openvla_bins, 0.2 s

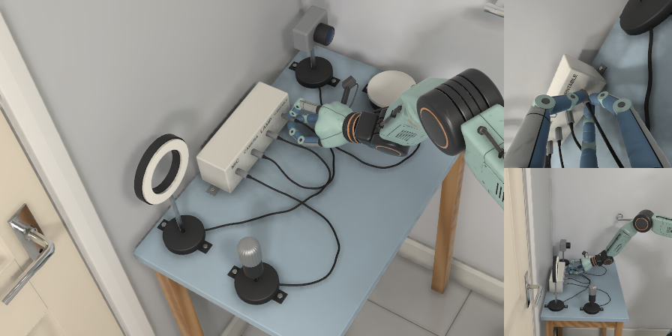R 88 -100 1751, -71 -14 69, 42 70 57, 6, tips 0 -14 144, 6 6 146, -7 7 146. Base. Camera 1380, -12 -60 -79

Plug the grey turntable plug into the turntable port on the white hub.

124 126 130 128 128 128 67 128 128 128 128 128 128 128 128 128 128 128 128
